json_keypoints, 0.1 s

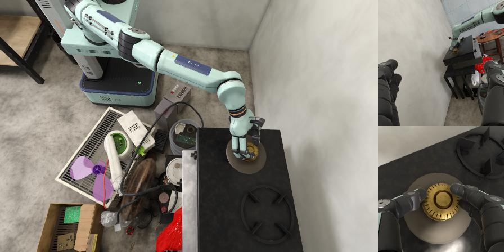R 803 -770 765, 48 -46 -75, -59 -80 12, 51, tips 0 -38 177, 15 25 176, -15 46 179. L 557 37 1011, 39 -92 -7, -86 -34 -38, 152, tips 0 92 177, 15 -91 178, -15 -91 178. Camera 533 -1012 1481, 2 41 -91, 100 5 5
{"right": {"points": [745.2, -714.6, 854.8, 823.7, -741.6, 761.1, 781.4, -798.6, 769.3], "thumb": [0.0, -38.4, 176.5], "index": [15.2, 25.3, 175.9], "middle": [-15.2, 45.9, 178.6]}, "left": {"points": [509.9, 147.4, 1019.5, 482.7, 8.2, 978.1, 630.9, 66.4, 1044.1], "thumb": [0.0, 92.1, 176.6], "index": [15.2, -90.6, 178.0], "middle": [-15.2, -90.6, 178.0]}}

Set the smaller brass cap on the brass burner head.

{"right": {"points": [744.4, -714.1, 849.5, 818.9, -746.5, 756.7, 785.3, -792.2, 763.2], "thumb": [0.0, -33.4, 175.5], "index": [15.2, 25.3, 176.4], "middle": [-15.2, 37.9, 177.6]}, "left": {"points": [509.7, 147.4, 1019.6, 482.6, 8.3, 978.2, 630.7, 66.4, 1044.2]}}
